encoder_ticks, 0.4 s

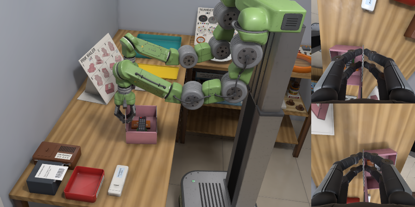R joints -6 4 57 51 121 147 -49, 553 -145 177, 0 0 -100, -100 7 0, 0, tips 18 -6 147, 18 7 147, -18 8 146, -18 -6 146. L joints -7 6 52 56 117 151 -52, 552 140 178, 0 0 -100, 100 7 0, 0, tips 18 7 146, 18 -8 146, -18 -9 147, -18 6 147. Torso joints 758. Base. Camera 434 1310 1070, -1 -82 -57, -100 0 3
1974,2092,2698,2633,3422,3716,1494,0,18,-6,147,18,7,147,-18,8,146,-18,-6,146,1967,2117,2641,2684,3379,3769,1459,0,18,7,146,18,-8,146,-18,-9,147,-18,6,147,758,0,0,2048

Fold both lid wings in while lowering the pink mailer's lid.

1968,2073,2682,2684,3388,3759,1669,0,18,18,132,18,-26,124,-18,-25,125,-18,25,126,1961,2085,2656,2708,3362,3788,1651,0,18,-17,132,18,26,125,-18,24,125,-18,-30,124,760,0,0,2048
